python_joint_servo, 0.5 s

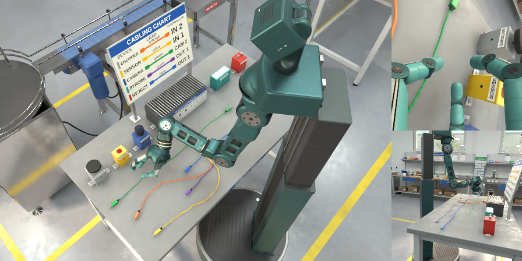R joints 16 7 102 46 -111 15, 506 37 70, 67 39 -63, 70 -60 39, 42, tips 0 -29 152, 26 15 153, -25 15 152. Torso joints 711. Base. Camera 168 665 1311, 9 -57 -82, -99 -15 0
arm.servo_j([0.288, 0.118, 1.785, 0.803, -1.941, 0.255])
arm.gripper.move(0.042)
arm.move_thumb(0.000, -0.029, 0.152)
arm.move_index(0.026, 0.015, 0.153)
arm.move_middle(-0.025, 0.015, 0.152)
torso.move(0.711)
base.move(0.000, 0.000, 0.000)

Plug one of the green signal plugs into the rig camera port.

arm.servo_j([0.114, 0.343, 1.399, 0.784, -1.914, 0.006])
arm.gripper.move(0.043)
arm.move_thumb(0.000, -0.030, 0.152)
